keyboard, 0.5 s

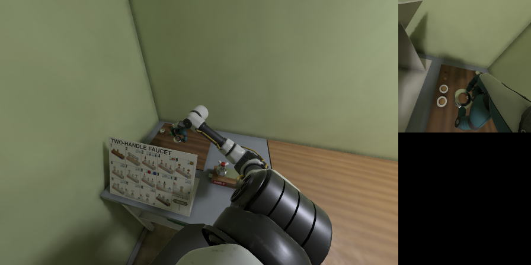R -117 545 536, -13 98 -17, -79 0 62, 25, tips 17 20 106, 16 75 108, 6 45 65, -10 42 58, -22 41 52. Base. Head -48 42. Camera 689, 0 67 74, 100 0 0

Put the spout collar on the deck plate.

> d1 r1 s1 x15 B -104 -3 -15.5
